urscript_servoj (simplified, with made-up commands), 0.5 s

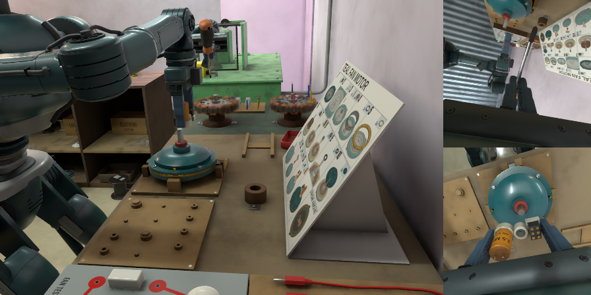R joints 92 8 -81 93 -87 99 -95, 406 38 154, 0 0 -100, 0 100 0, 77. L joints 70 84 -65 97 161 -72 -79, 425 292 266, 13 -96 -25, 99 13 0, 5. Torso joints 334. Base. Camera 616 -747 386, -15 92 -36, 99 14 -5
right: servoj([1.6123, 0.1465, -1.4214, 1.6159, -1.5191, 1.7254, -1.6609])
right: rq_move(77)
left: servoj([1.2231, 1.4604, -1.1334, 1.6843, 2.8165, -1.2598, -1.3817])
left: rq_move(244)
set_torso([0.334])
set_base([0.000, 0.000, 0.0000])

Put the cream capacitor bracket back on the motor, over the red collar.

right: servoj([1.6060, 0.1358, -1.4263, 1.6453, -1.5210, 1.7197, -1.6213])
right: rq_move(89)
left: servoj([1.2224, 1.4614, -1.1333, 1.6846, 2.8183, -1.2599, -1.3828])
left: rq_move(255)
set_base([0.000, 0.000, 0.0003])
